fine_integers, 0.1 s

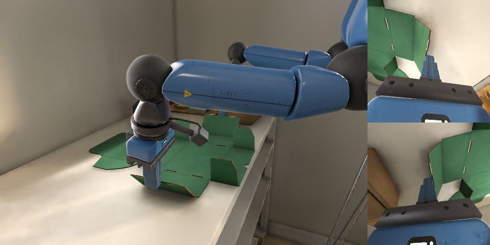R 521 -142 64, 18 19 -97, -1 98 19, 0. L 514 346 64, 18 -18 -97, -1 98 -19, 0. Base. Camera 250 724 342, 42 -85 -32, -90 -44 -3
52059,-14217,6409,53,29502,2872,0,51365,34642,6400,-465,29488,-2800,0,0,0,0

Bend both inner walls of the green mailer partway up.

52088,-11846,7028,270,29214,5239,18,51382,32275,6920,-546,29248,-5087,0,13,-11,-3
